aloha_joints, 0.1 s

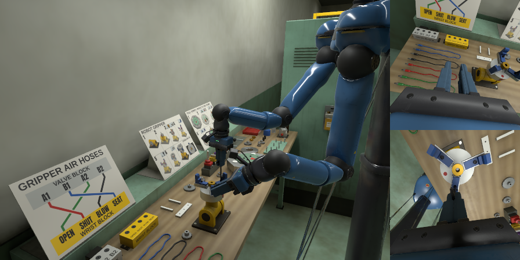R joints -38 39 68 0 -107 153, 531 141 1072, 0 0 -100, 91 -42 0, 4. L joints 45 -2 116 43 -79 130, 493 419 1099, 81 -14 -57, -17 -98 0, 20. Torso joints 832. Base. Camera 347 1181 1542, 26 -92 -29, -96 -27 -3
[0.790, -0.032, 2.021, 0.758, -1.376, 2.271, 0.21, -0.670, 0.686, 1.181, -0.001, -1.861, 2.673, 0.05, 0.832, 0.000, 0.000, 0.000]

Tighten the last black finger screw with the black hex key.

[0.790, -0.031, 2.019, 0.757, -1.375, 2.270, 0.21, -0.670, 0.684, 1.183, 0.002, -1.862, 2.171, 0.00, 0.832, 0.000, 0.000, 0.000]
